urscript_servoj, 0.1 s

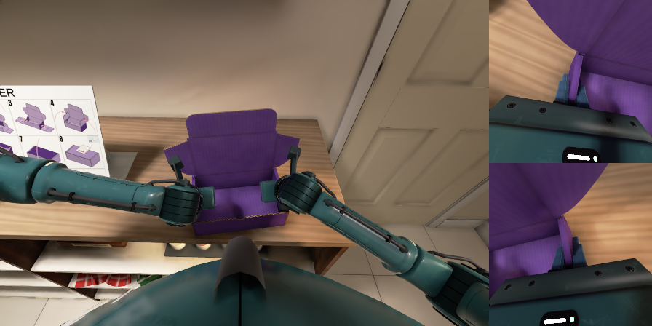R joints 25 27 -53 115 6 -82 53, 466 -93 27, 63 6 -78, 9 -100 -1, 10. L joints 74 35 -111 119 25 -80 107, 441 125 26, 61 8 -79, 11 -99 -1, 9. Torso joints 458. Base. Head -1 48. Camera 105 -1 525, 67 -1 -74, -1 -100 0
servoj([0.4375, 0.4683, -0.9218, 2.0005, 0.1125, -1.4323, 0.9212]) # right
rq_move(232) # right
servoj([1.2939, 0.6071, -1.9333, 2.0737, 0.4375, -1.4007, 1.8630]) # left
rq_move(234) # left
set_torso([0.458])
set_base([0.000, 0.000, 0.0000])
set_head([-0.0140, 0.8333])

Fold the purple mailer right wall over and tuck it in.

servoj([0.4128, 0.4725, -0.9401, 1.9640, 0.0670, -1.3762, 0.9412]) # right
rq_move(236) # right
servoj([1.2880, 0.6010, -1.9448, 2.0726, 0.3936, -1.4160, 1.8775]) # left
rq_move(255) # left
set_torso([0.457])
set_base([0.000, 0.000, -0.0001])
set_head([-0.0160, 0.8331])
